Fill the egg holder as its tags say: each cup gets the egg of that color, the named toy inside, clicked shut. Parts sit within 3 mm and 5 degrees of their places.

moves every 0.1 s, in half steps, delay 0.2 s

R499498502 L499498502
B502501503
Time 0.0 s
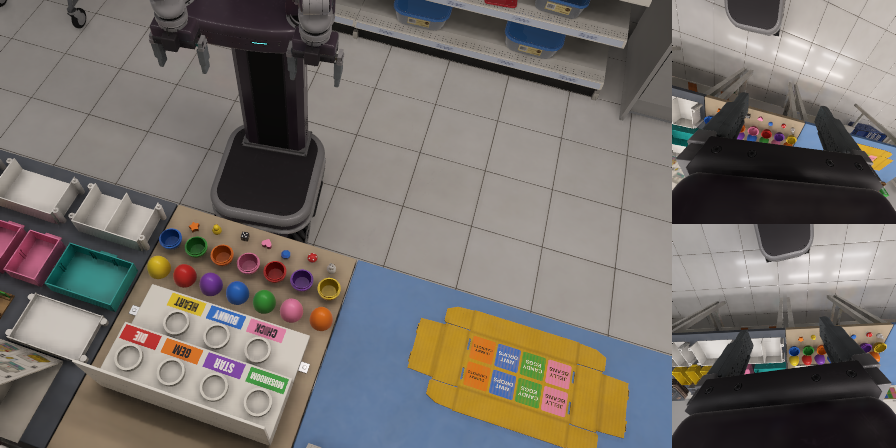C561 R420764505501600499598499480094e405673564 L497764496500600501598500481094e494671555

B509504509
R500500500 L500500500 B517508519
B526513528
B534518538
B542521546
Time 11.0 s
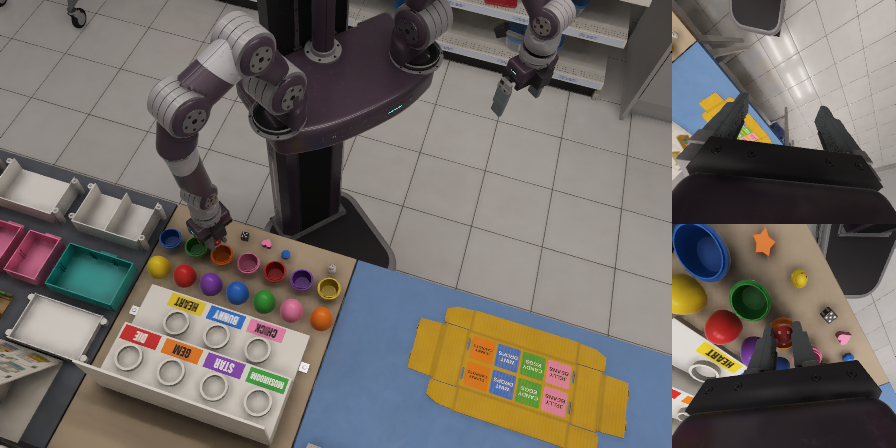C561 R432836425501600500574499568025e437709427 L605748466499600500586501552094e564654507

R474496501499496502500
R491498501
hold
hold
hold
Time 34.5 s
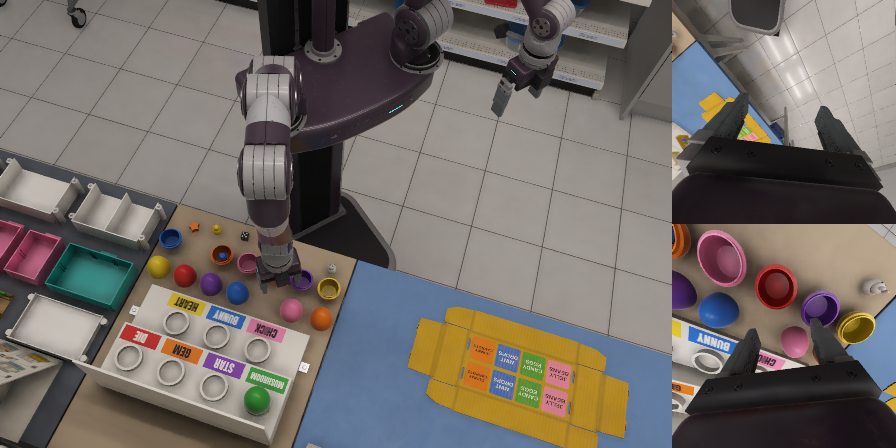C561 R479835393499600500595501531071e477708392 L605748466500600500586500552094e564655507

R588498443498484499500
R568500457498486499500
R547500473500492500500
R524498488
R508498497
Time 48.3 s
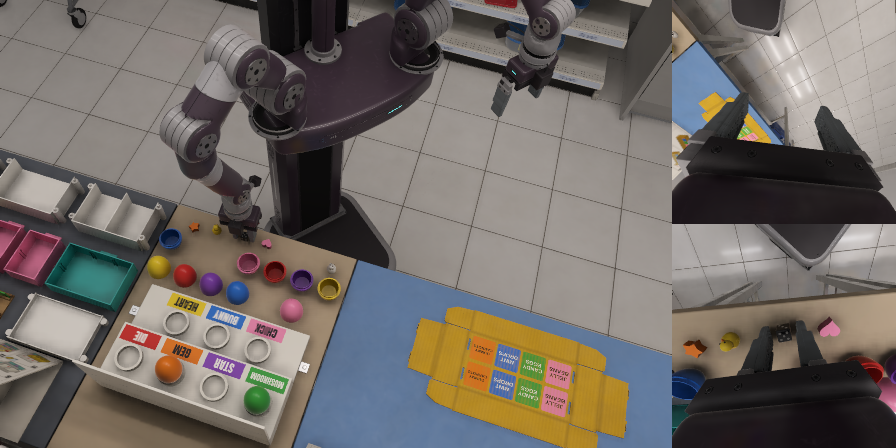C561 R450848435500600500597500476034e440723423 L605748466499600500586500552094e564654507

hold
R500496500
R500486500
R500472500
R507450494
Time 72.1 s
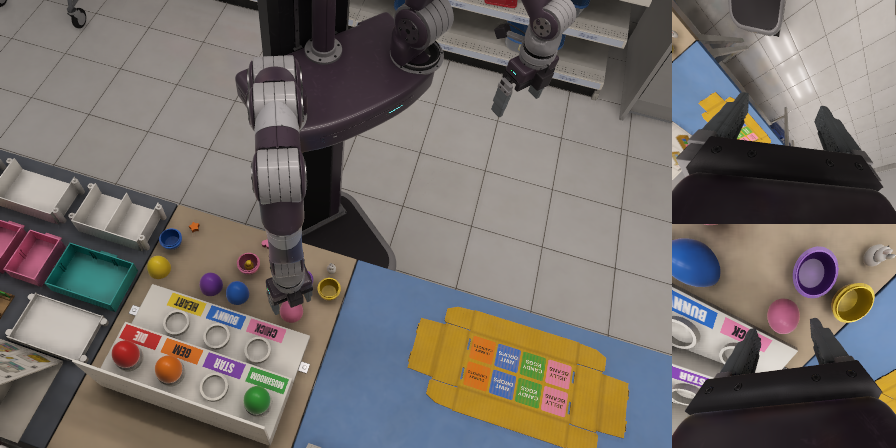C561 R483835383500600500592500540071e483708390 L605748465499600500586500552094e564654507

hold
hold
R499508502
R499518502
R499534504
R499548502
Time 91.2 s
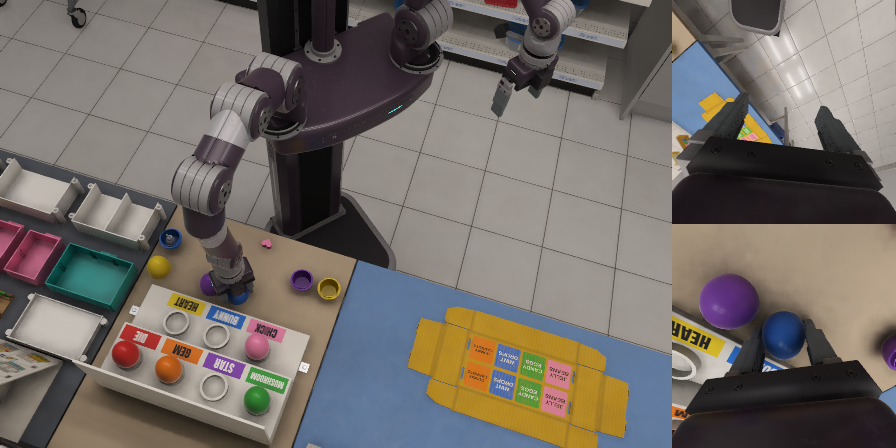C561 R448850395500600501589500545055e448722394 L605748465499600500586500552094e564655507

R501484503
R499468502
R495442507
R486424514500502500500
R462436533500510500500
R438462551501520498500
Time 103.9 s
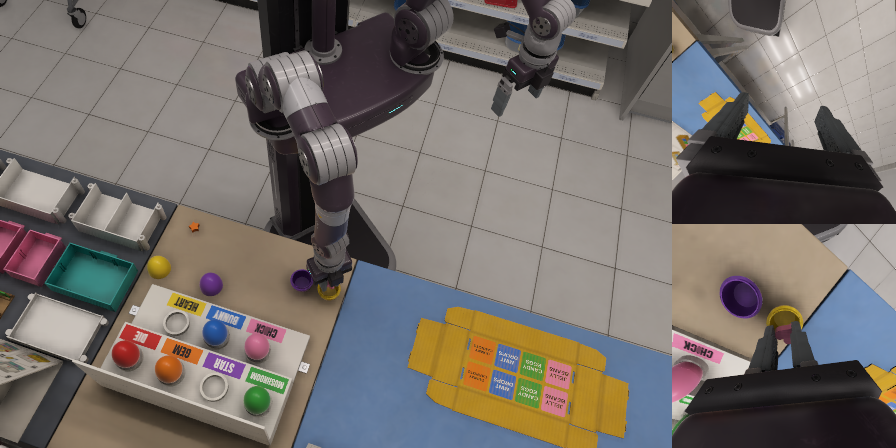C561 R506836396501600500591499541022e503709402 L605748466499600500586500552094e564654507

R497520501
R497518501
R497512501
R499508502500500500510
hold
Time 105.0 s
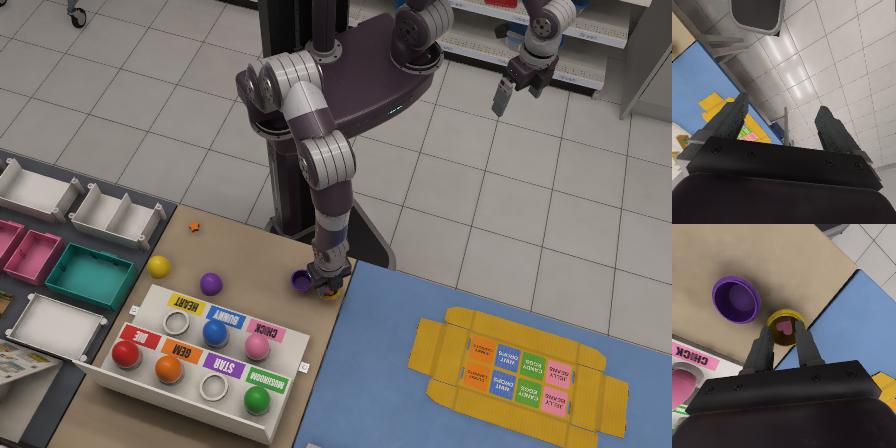C561 R506841395500600500591500541032e503715403 L605748466499600500586500552094e564654507

R420474514
R397486517
R391494516
R389498518
R389498518
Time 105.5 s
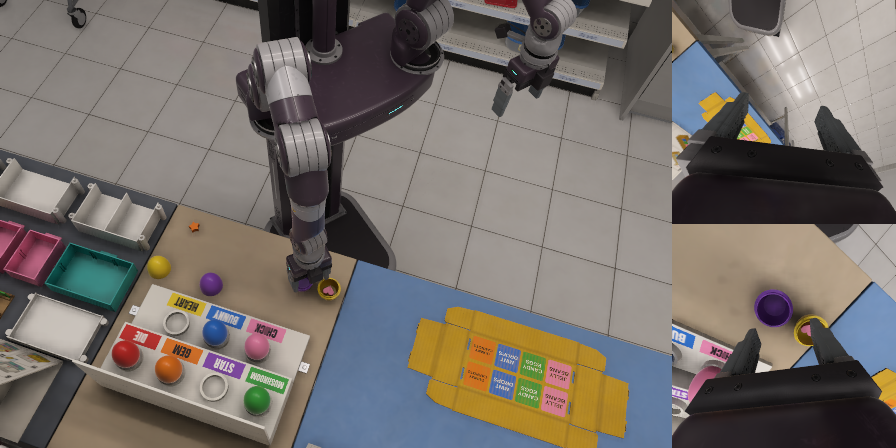C561 R491835398500600500591500541070e490709406 L605748466499600500586501552094e564654507

R389498516
R389498516
R387498515499500502500
R387498515
R385498514
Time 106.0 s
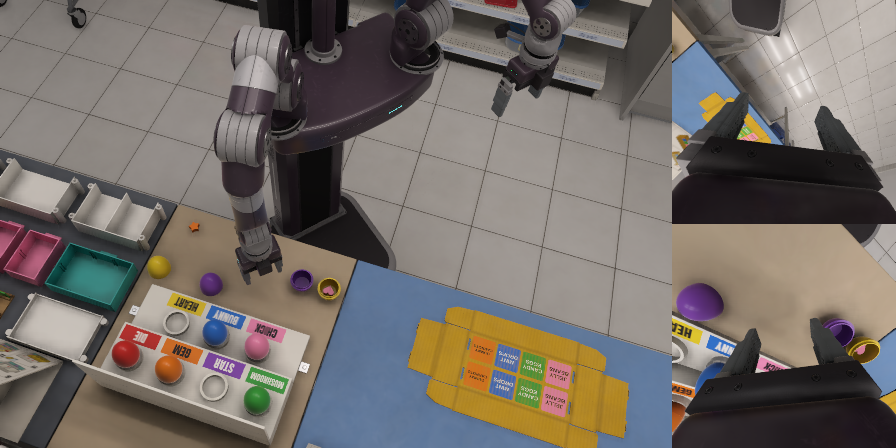C561 R462835403501600500591499541070e464708410 L605748466499600500586501552094e564654507

R386498512
R388498513
R390496514
R406496511
R424498508
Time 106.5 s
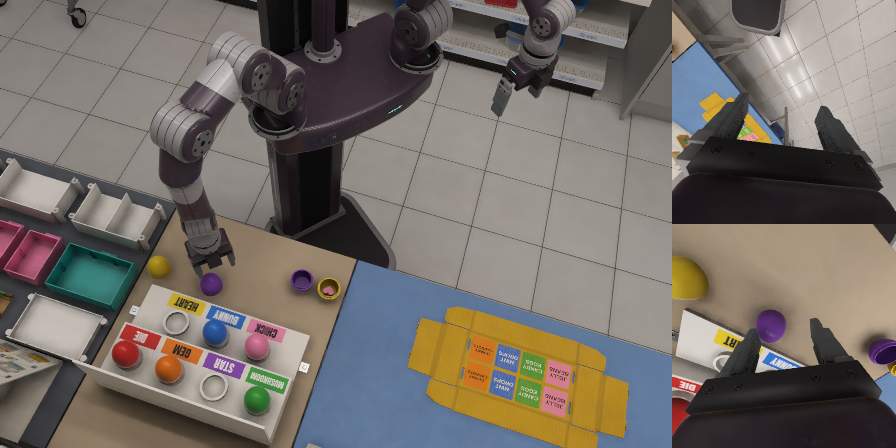C561 R433835407501600500591499541070e438708413 L605748466499600500586501552094e564654507

R434498505
R440498505
R453498506
R464498505
R466498504
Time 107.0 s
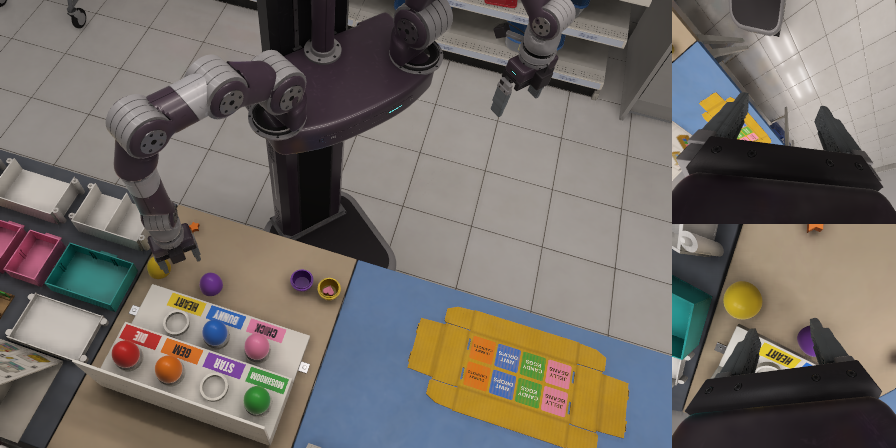C561 R413835410500600500591500541070e420708416 L605748466499600500586500552094e564654507

R467496502
R466496500e489504517 Le494512504
R468500501e494508521
R466500504e493508523
R461492502e494504517 Le497504503
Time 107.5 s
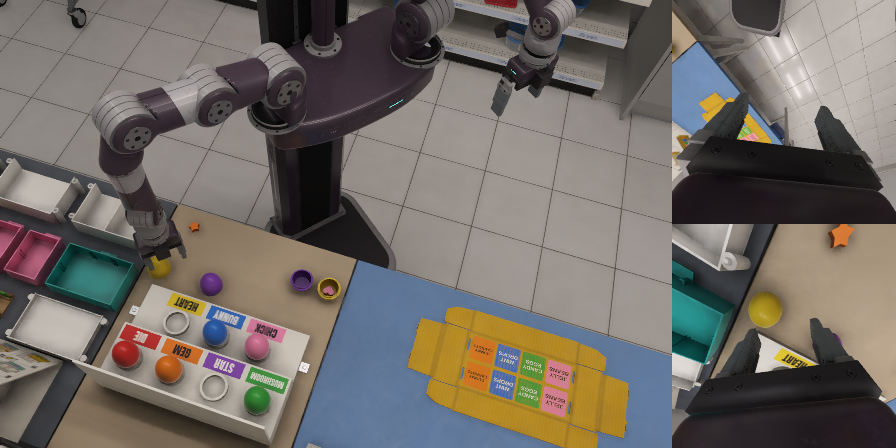C561 R404835411498600500591502541070e414709418 L605748465499600500586500552094e565651505

R469496503
hold
R497500501
hold
hold
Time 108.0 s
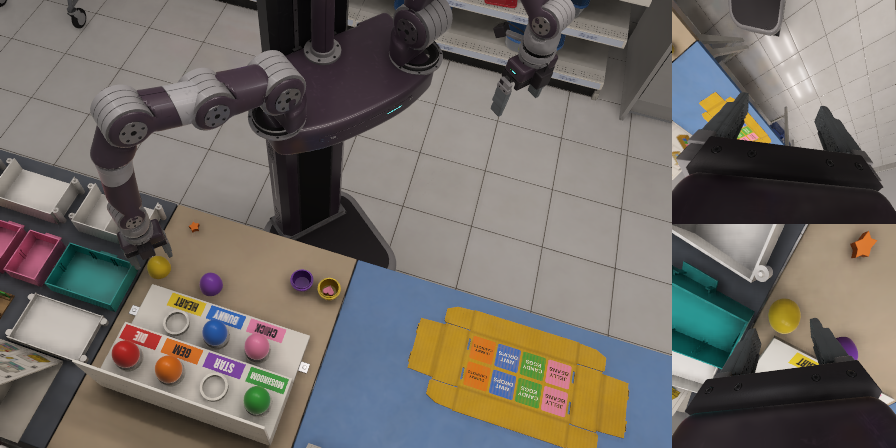C561 R397835412500600500591500541070e412710422 L605748466500600500586500552094e564655507

R501508503
R501518503
R503536503500502500500
R503548503
R503552503
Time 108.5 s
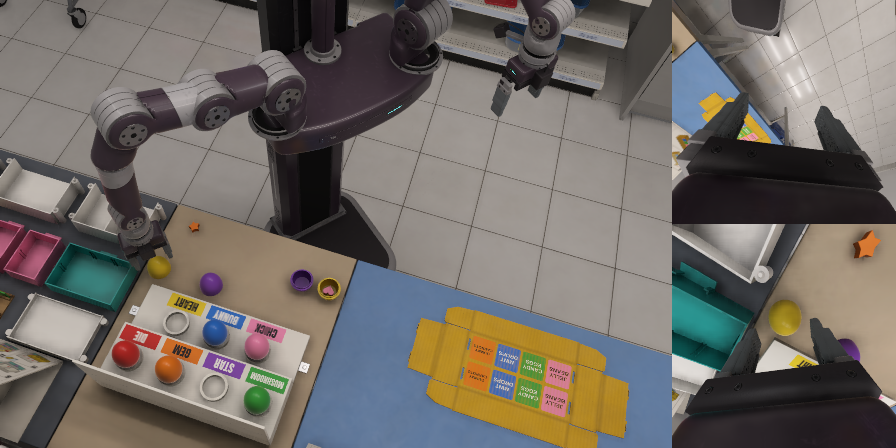C561 R396837413500600501591500541070e412712422 L605748466499600500586500552094e564655507

R501544503
R502528501
R500514500
hold
R501500503
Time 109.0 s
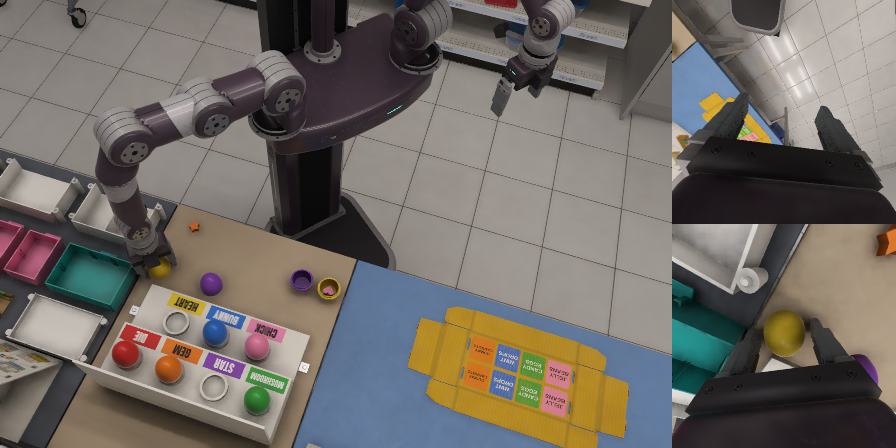C561 R397849413500600501592500540070e410723421 L605748466499600500586500552094e564655507

R502498501498500499473
hold
R502498501500500500500
hold
R502496501
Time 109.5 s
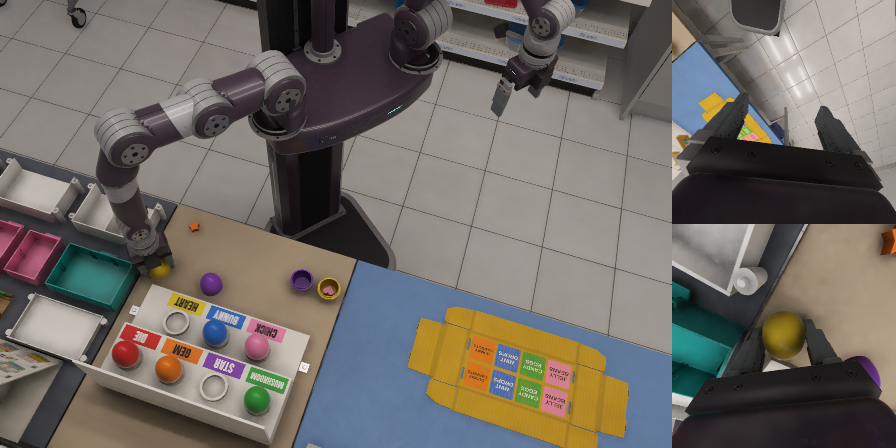C561 R397849413500600500592500540055e410724421 L605748466499600500586500552094e564655507

R500482500
R502464501
R513438501
R529422498500502500500
R562438494500506500500
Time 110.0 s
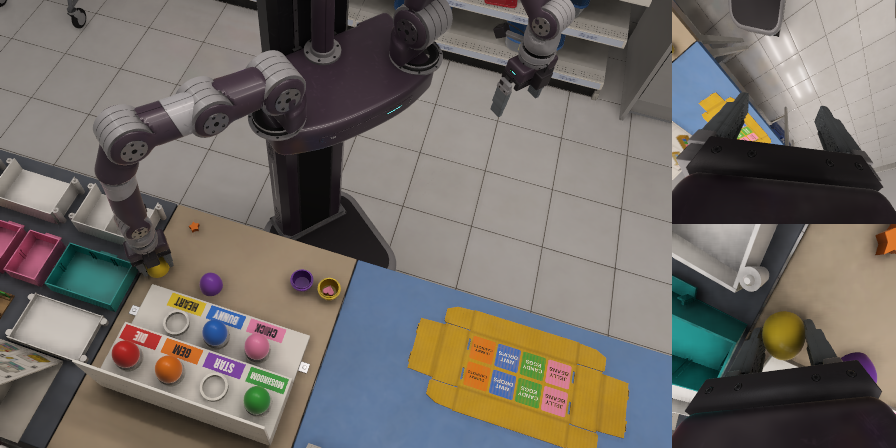C561 R397846413500600500592500540055e410721421 L605748466500600500586500552094e564655507

R592468488501510498500
R609488484501512498500
R613494485501512498500
R612496487500510500500
R612498487500510500500
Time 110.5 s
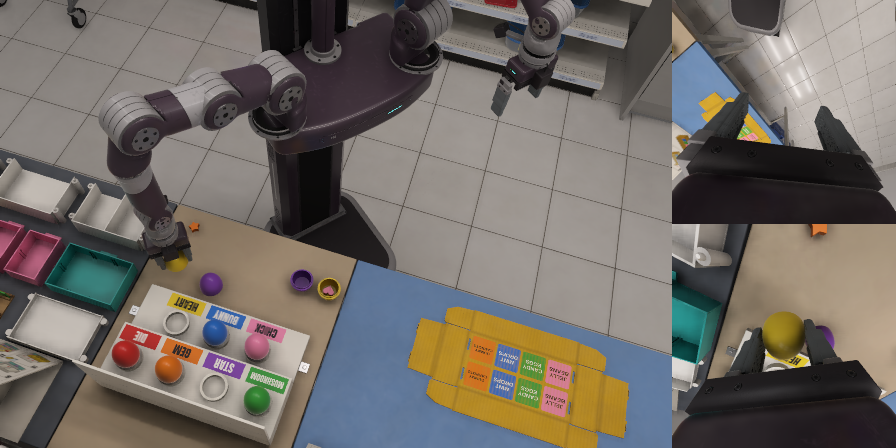C561 R414834410500600500594500534055e420707414 L605748466500600500586500552094e564655507

R614498488501512498500
R612496487499512497500
R613496485499512497500
R612498487499510497500
R612498487499510497500
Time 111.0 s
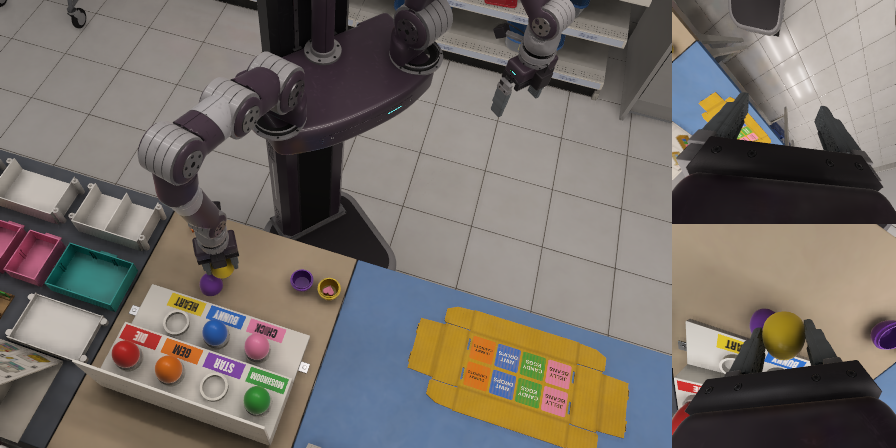C561 R443834406499600501597501524055e440707399 L605748466500600500586500552094e564655507

R610496486499512497500
R610496486501512498500
R609498488501510498500
R610498486498510499500
R608498485499512497500
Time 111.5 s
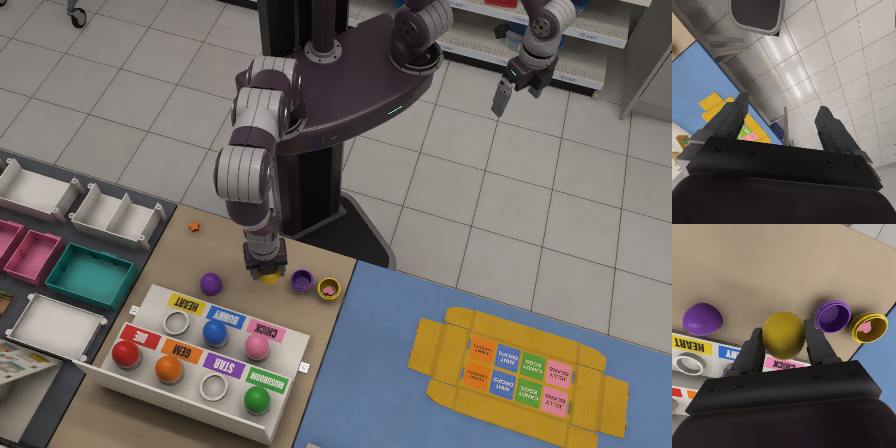C561 R472833401499600500599501514055e472707390 L605748465500600500586500552094e564655507

R606498487501512498500
R601498487501510498500
R579498489499508497500
R550498493
R523498496
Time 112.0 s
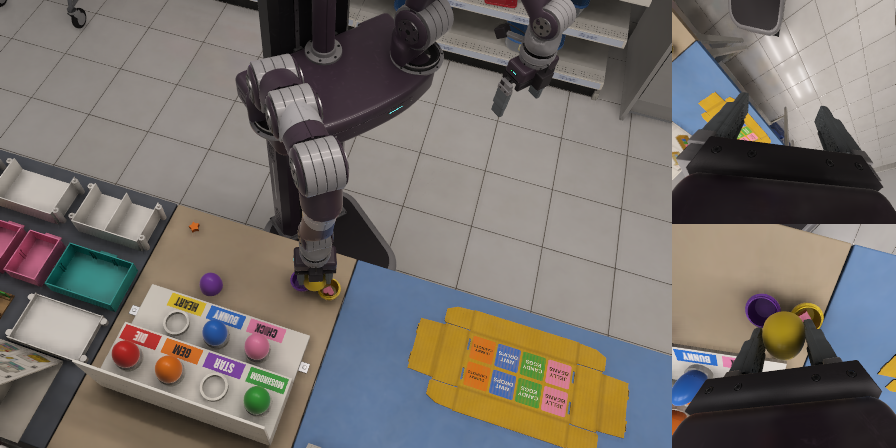C561 R500833397499600500600501504055e502705394 L605748466500600500586500552094e564655507

hold
R499500502500500500500
R499500502
hold
R500500500
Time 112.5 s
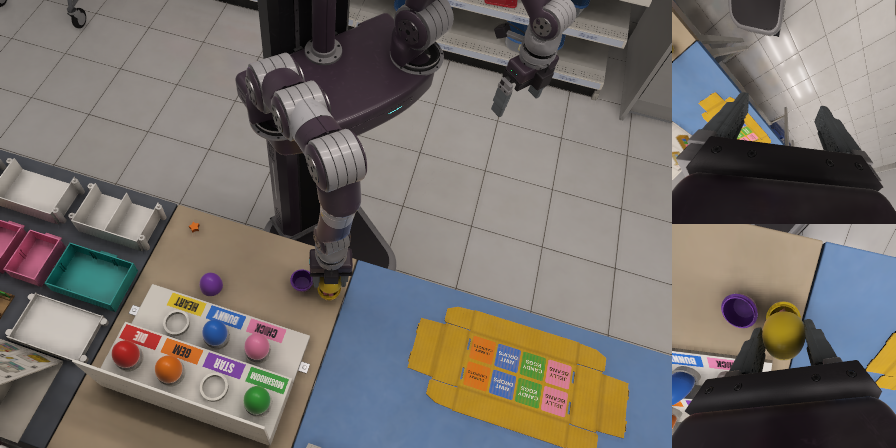C561 R507832396500600500600500502055e507705396 L605748466499600500586500552094e564655507

R499512502
R499524504
R499534504
R499538504
R499534502
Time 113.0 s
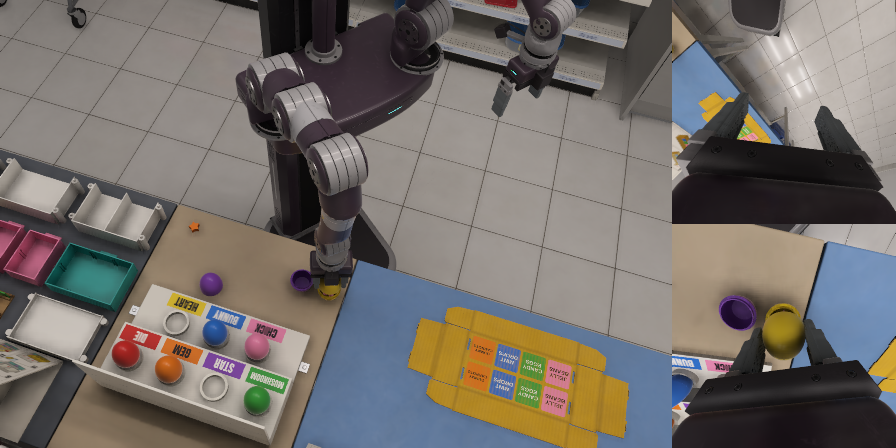C561 R507835396500600500600500502055e507708395 L605748466499600500586500552094e564655507

R499524502
R497518501
R497518501
R499518502
hold
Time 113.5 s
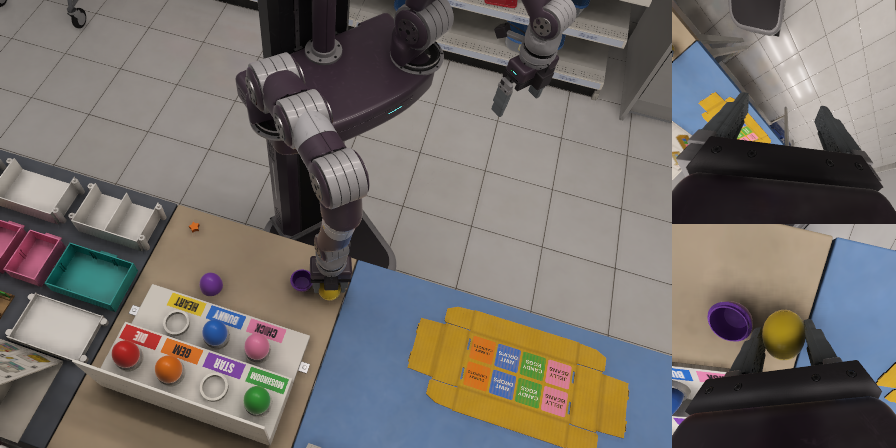C561 R507842396500600500600500502055e508715394 L605748466499600500586500552094e564655507

hold
hold
R497500501
R497480501
R498442499
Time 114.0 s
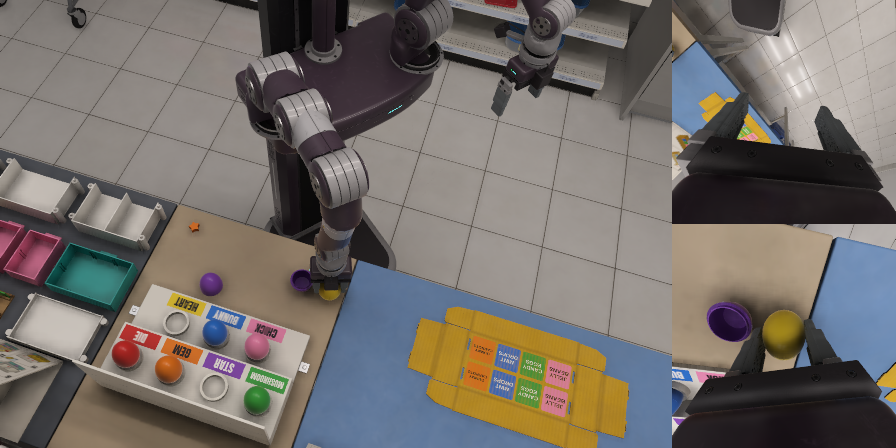C561 R507842396500600500600500502055e508716394 L605748466499600500586500552094e564655507

R496406500
R483394500
R465400495
R435428486
R407460480
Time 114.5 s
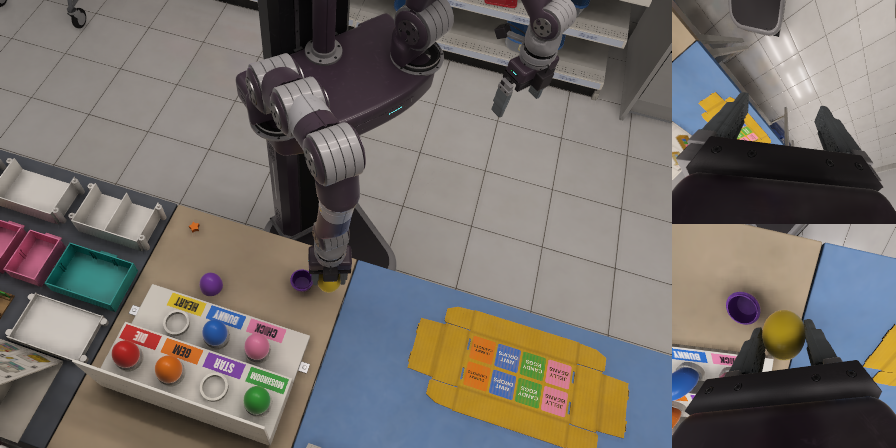C561 R505826395500600499600500502055e505699398 L605748466499600500586500552094e564655507

R392486474e399488500 Le500498500
R390494473e399500507 Le499500502
R390496473e402502510 Le500500500
R388494473e404502506
R389494471e406504505
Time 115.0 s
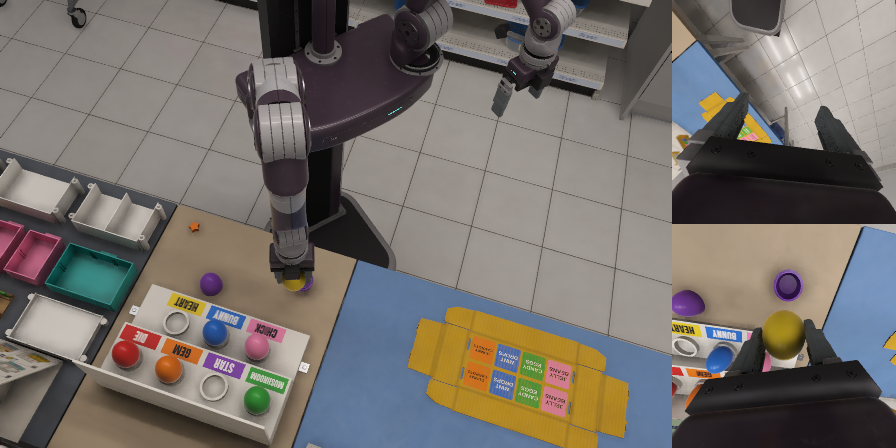C561 R482817391500600500600500502055e482690399 L605748465499600500586500552094e564655507

R389496471e412506507
R388498473e417510509
R387498476e421514511
R387496476e427516511
R387498476e432520511
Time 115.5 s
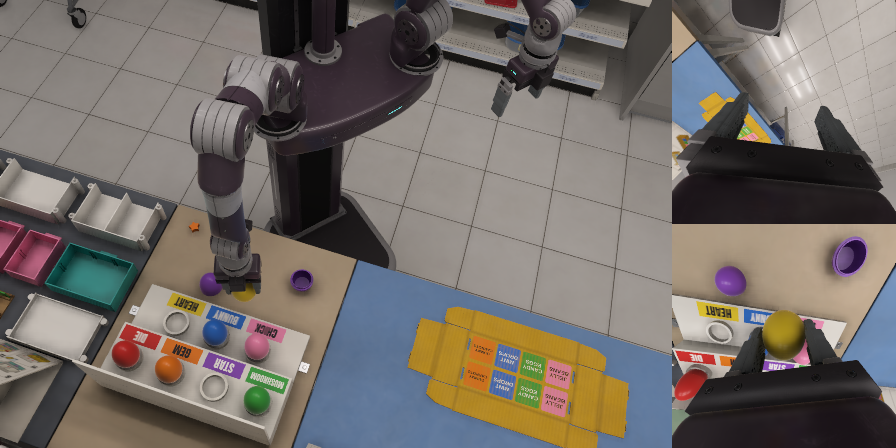C561 R454817384501600500600499502055e458692401 L605748465499600500586501552094e564654507

R388502475e434526509
R391510476e439536509
R407536480
R430562486
R456560492499500502500
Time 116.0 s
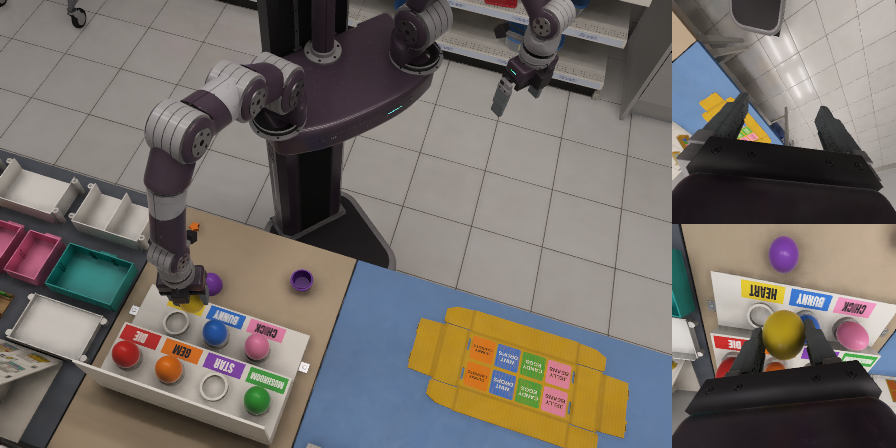C561 R425818377501600500600499502055e441698404 L605748466499600500586501552094e564654507

R474542496
R489520500
hold
hold
hold
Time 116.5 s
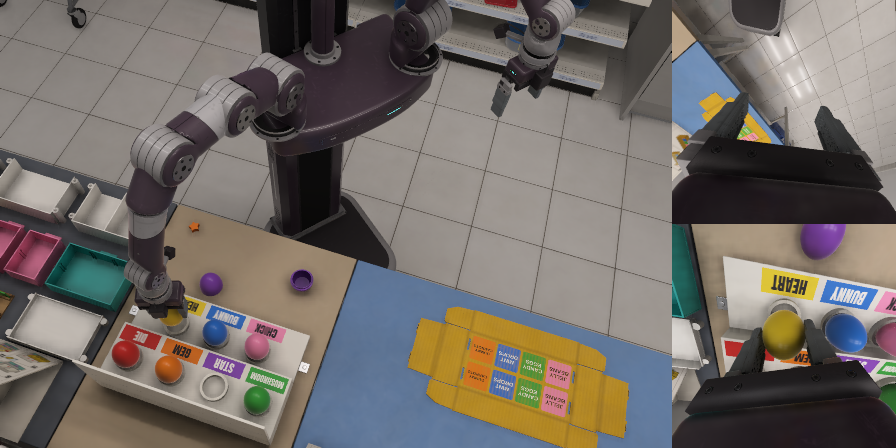C561 R413830375500600500600500502055e433711402 L605748465499600500586500552094e564655507

hold
R500510500
R501522498
R501534498
R500540500
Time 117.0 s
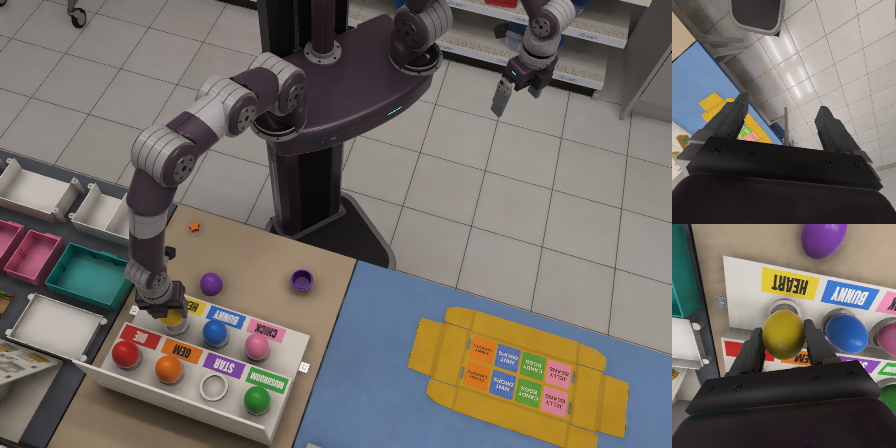C561 R413831375500600500600500502055e433712402 L605748465499600500586500552094e564655507

R501532503
R501516503500500500513
R501504503
hold
hold
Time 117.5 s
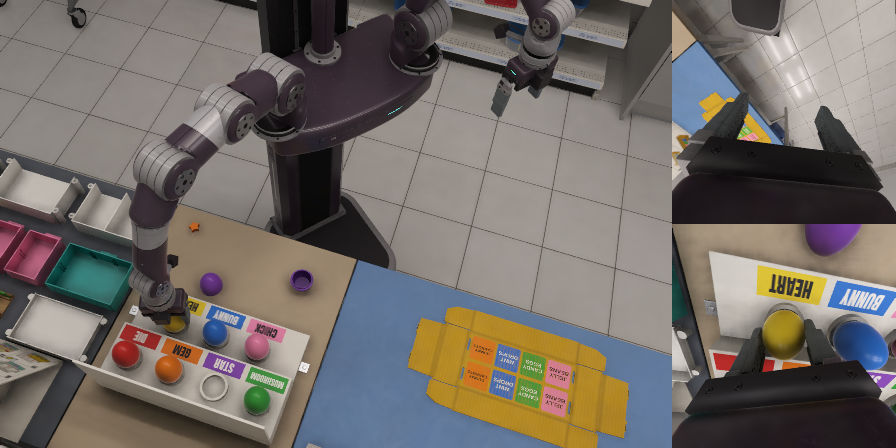C561 R413839374500600501600500502057e432720400 L605748465499600500586500552094e564655507

R501496503
R500482504
R500464511
R501438530
R502426552
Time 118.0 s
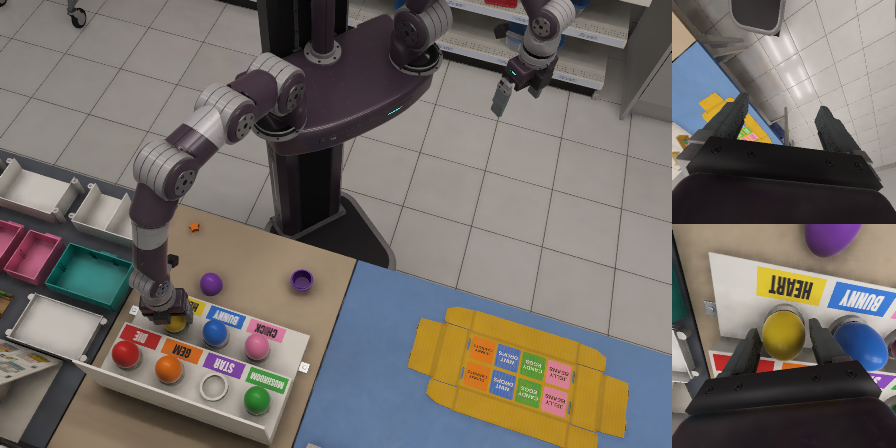C561 R413838375500600501600500502068e432719401 L605748465499600500586500552094e564655507

R502444580
R504474602501502498473
R505500615
R505512615
R506520614
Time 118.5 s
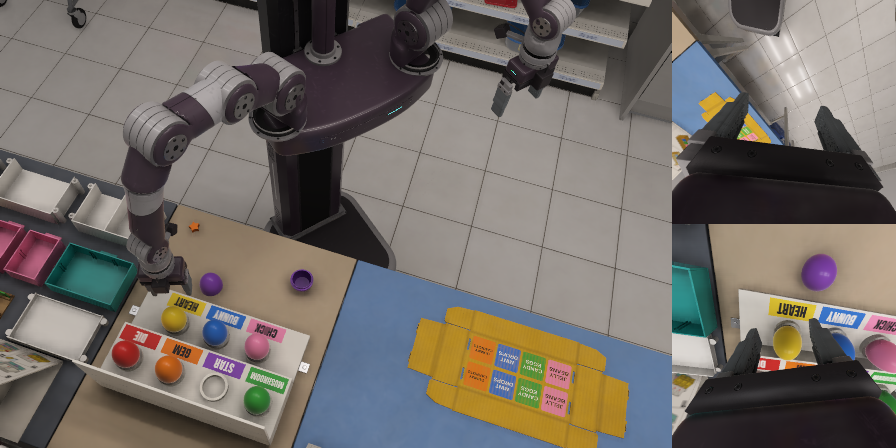C561 R414826390500600500600500502056e430703409 L605748466499600500586500552094e564655507

R507522612500502500500
R505524611500504500500e446518552 Le498500499
R505524611
R504524608
R507522601502502501500
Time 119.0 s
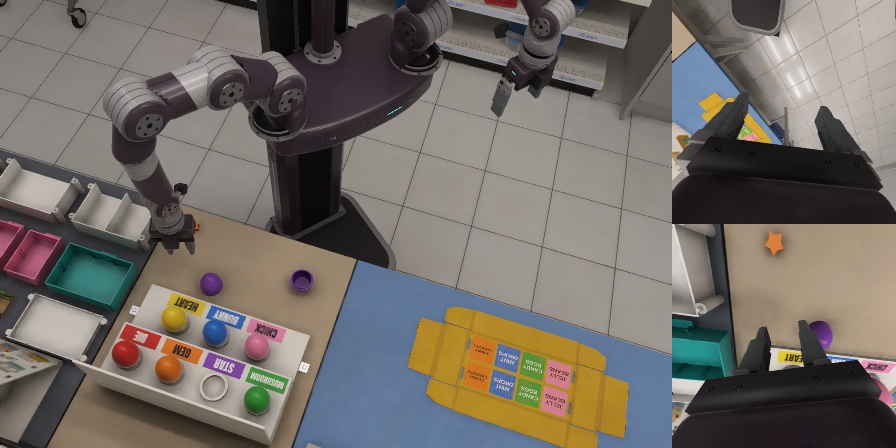C561 R415831419500600500600500500041e419704422 L605748466499600500586500552094e564655507

R506518579
R505512553502502501500
R503506525
hold
R502498501
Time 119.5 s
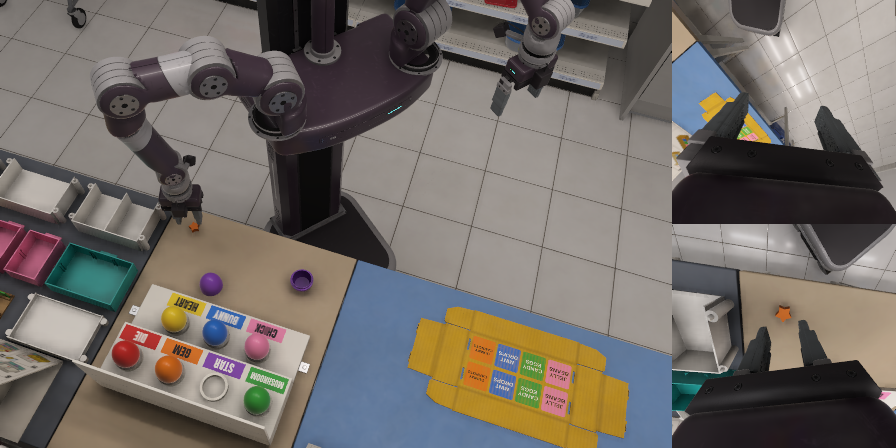C561 R416836442501600500600499499041e408710439 L605748466499600500586500552094e564655507

R502498501
R501500503
R501512503
R501528503
R500546500
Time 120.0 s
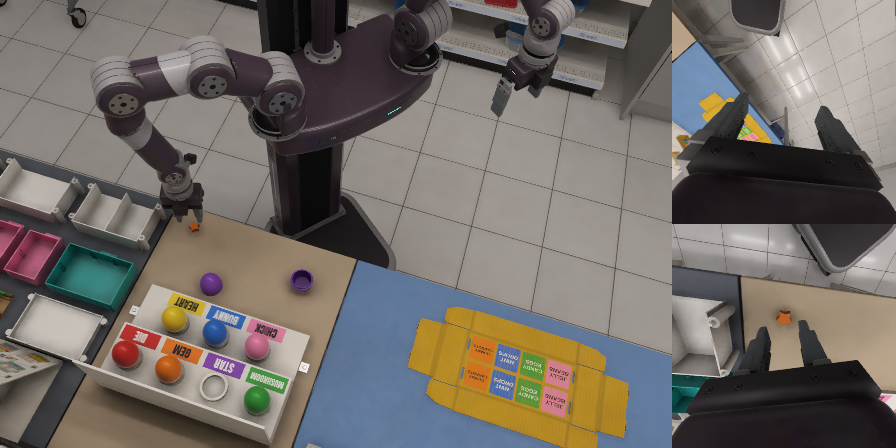C561 R416837443500600501600500498041e408710439 L605748466499600500586500552094e564655507

R500556500
R502546501
R502526501
R502510501
hold
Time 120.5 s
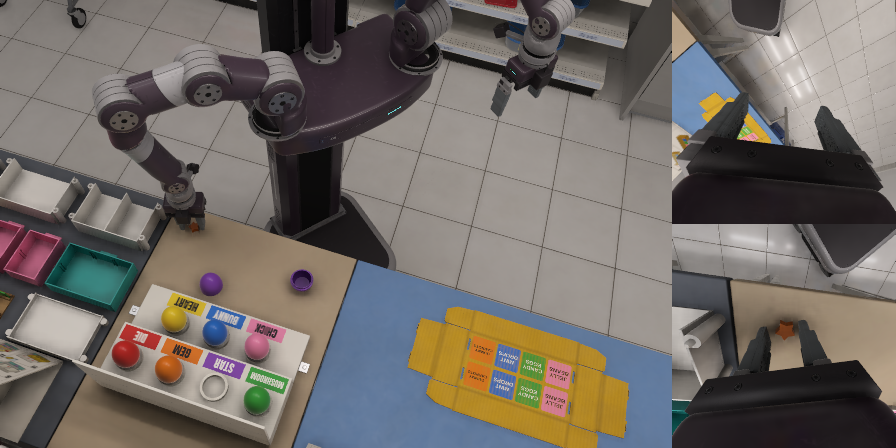C561 R416848443501600501600499498041e405722439 L605748466499600500586500552094e564655507

hold
R500496500499500502476
hold
hold
hold
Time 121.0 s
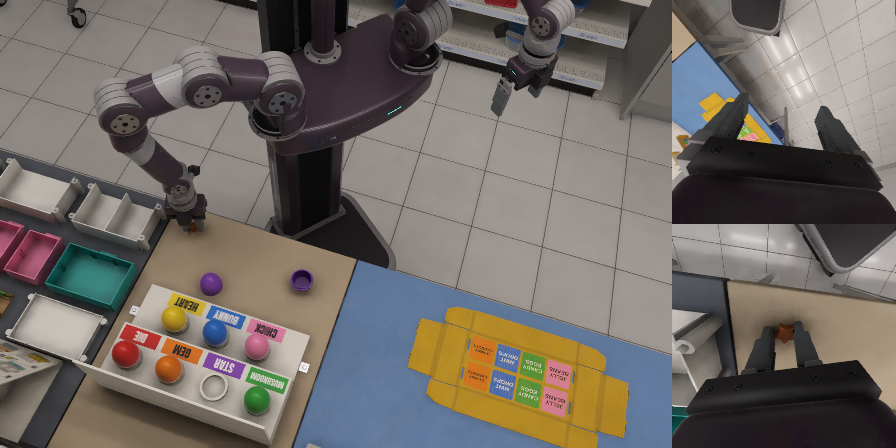C561 R416849443500600501600500498026e405723439 L605748466499600500586500552094e564655507

R502496501
R502482501
R504462500
R523442490
R545432477
R574452462
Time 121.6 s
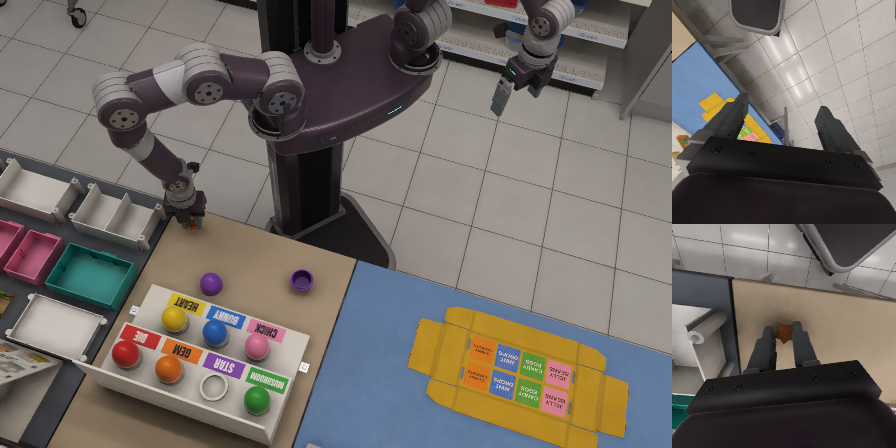C561 R416844443499600500600501498026e406719439 L605748466500600500586500552094e564655507

R596480451
R604496445
R605498444499500497500
R606498446
R605498448
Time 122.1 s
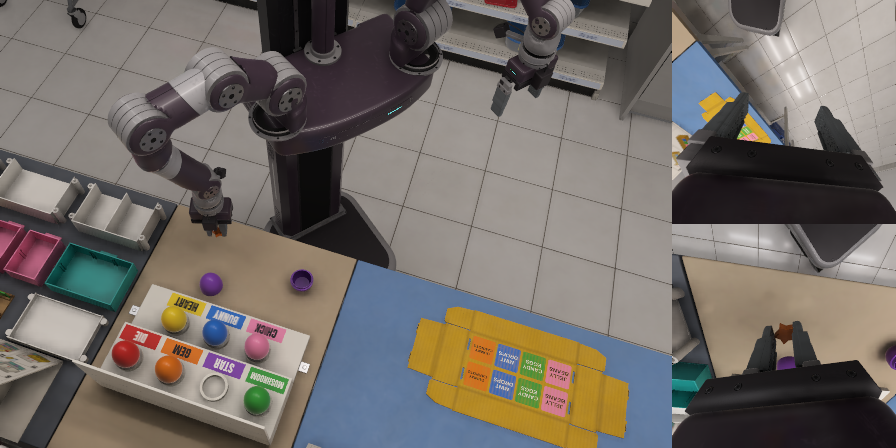C561 R437836431499600501600501498026e420712419 L605748466500600500586500552094e564655507

R605500448
R603500447
R604498445
R603498443
R602500445501500498500
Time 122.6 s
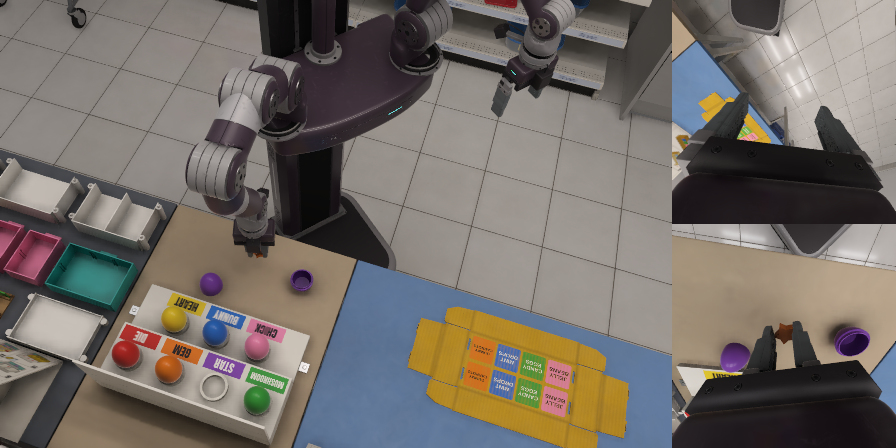C561 R464836416499600501600501498026e456713396 L605748465500600500586500552094e564655507

R594500450
R572498461
R548498475
R524500488
hold
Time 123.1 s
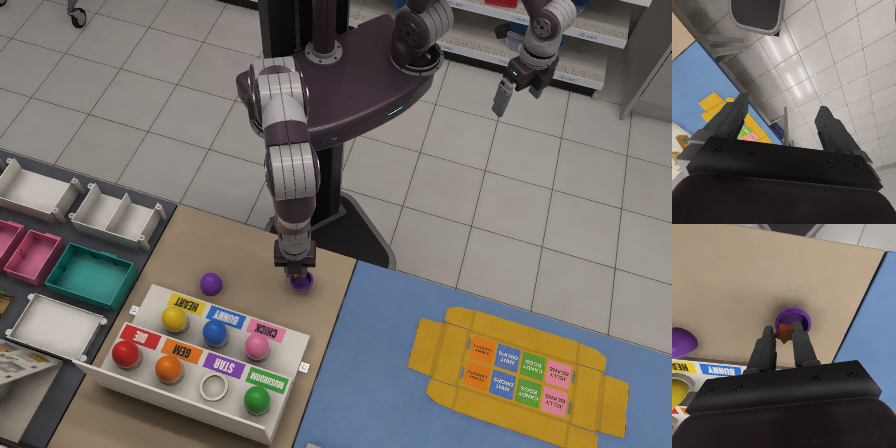C561 R487836402499600501600501498026e488709393 L605748465499600500586500552094e564655507

hold
hold
hold
hold
hold
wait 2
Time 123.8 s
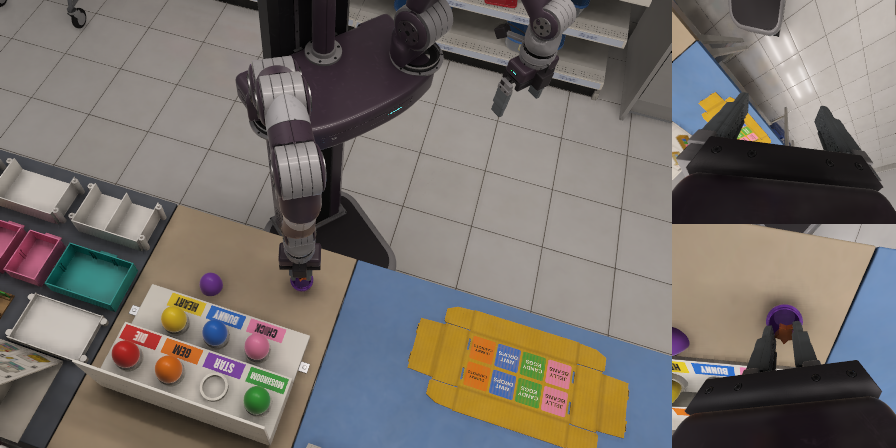C561 R489836401500600501600500498026e491709394 L605748466499600500586500552094e564655507

R497508503
R496518505
R499520504497500501500
R499518502
R499514502
R499508502500500500510
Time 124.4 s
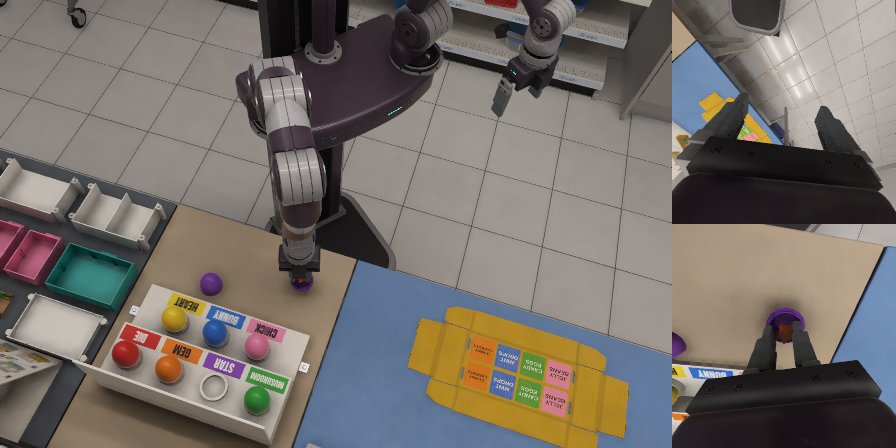C561 R489840402500600500600500498026e491713393 L605748465499600500586500552094e564655507

hold
R499500502
hold
R499496502
R497484503
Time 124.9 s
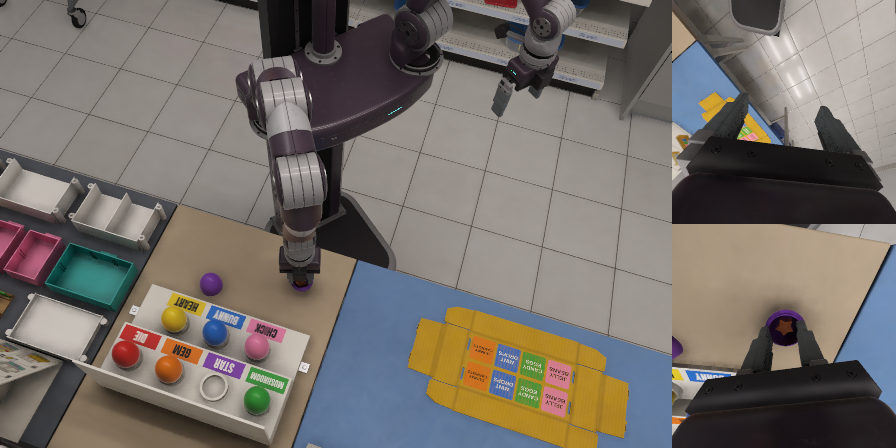C561 R489842402500600500600500498036e491715392 L605748465499600500586500552094e564655507

R489472502500498500534
R459470501501490498500
R428474498501482498500e416476490 Le498500499
R406484499500478500500
R397494500500476500500
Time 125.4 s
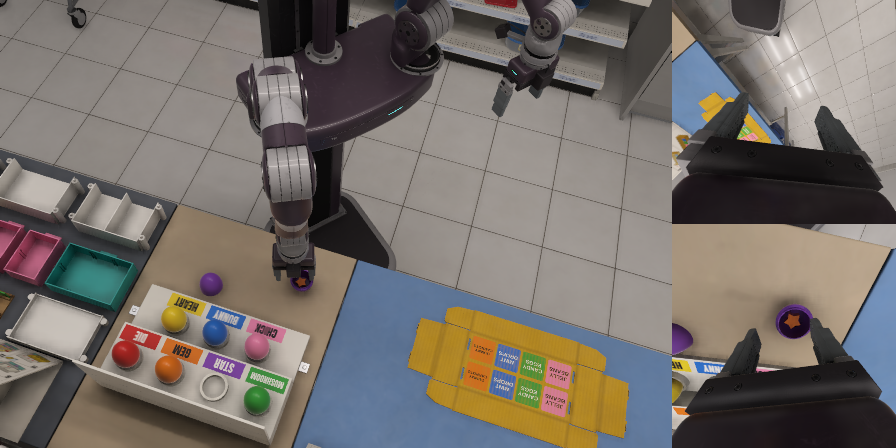C561 R483836402500600500600500503070e486711393 L606748466499600500586501552094e564655507

R394498498499476502500
R394500498499476502500
R394500498499474502500
R396500499499474502500
R397498500499476502500
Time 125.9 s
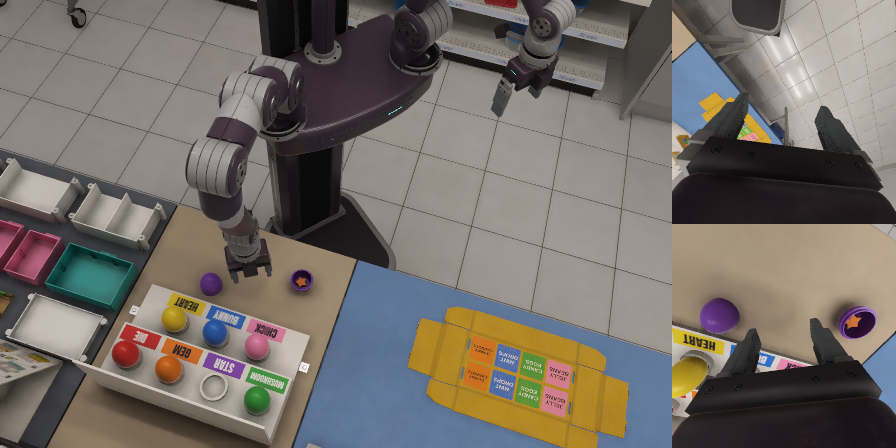C561 R456835401501600500597499525070e457708394 L605748465499600500586501552094e564655507

R405498498499478502500
R428498498499484502500
R453498499499490502500
R477498500499494502500
hold
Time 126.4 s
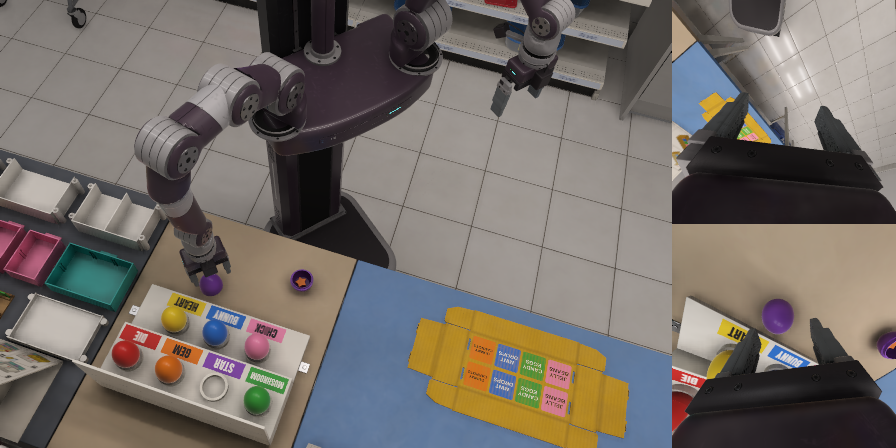C561 R432835401501600500590499543070e435708404 L605748466499600500586500552094e564655507

hold
hold
hold
hold
R502498501
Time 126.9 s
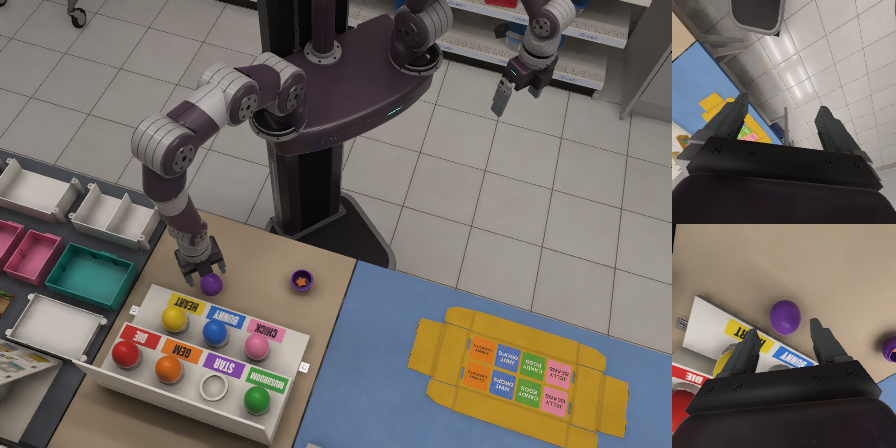C561 R430835401500600500590500544070e433708405 L605748466499600500586500552094e564655507

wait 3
R504508501
R504518501
R504534501
R502546501502500501500
R501550503
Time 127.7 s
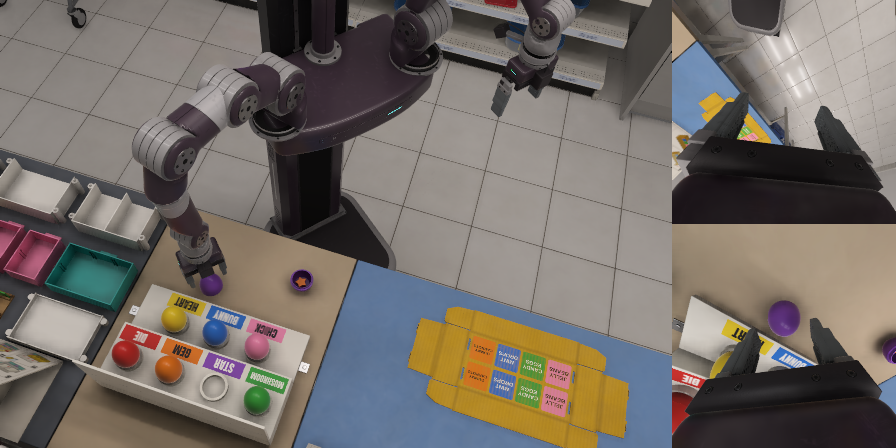C561 R431837401500600500590500544070e434710404 L605748466499600500586500552094e564655507

R501542503
R501528503
R500514500
hold
hold
